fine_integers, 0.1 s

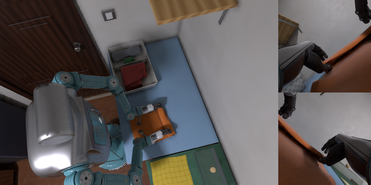R 525 -125 837, 81 0 -59, 59 0 81, 24, tips 15 27 124, 21 67 125, 4 66 125. L 533 64 837, 81 1 -59, -59 0 -81, 24, tips 16 -28 124, 21 -68 125, 4 -66 125. Base. Camera 363 -256 2044, 5 37 -93, 95 -32 -7
52460,-12482,83739,16586,16583,8418,2447,1539,2732,12394,2118,6745,12522,397,6614,12474,53285,6364,83678,-16594,16525,-8369,2386,1553,-2819,12400,2109,-6774,12509,380,-6637,12516,0,0,0

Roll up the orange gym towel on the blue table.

52057,-12421,83883,16587,16591,8427,2324,1544,2714,12414,2126,6549,12550,387,6559,12500,52798,6308,83778,-16602,16537,-8360,2700,1555,-2387,12389,2100,-6572,12504,386,-6628,12512,5,0,0
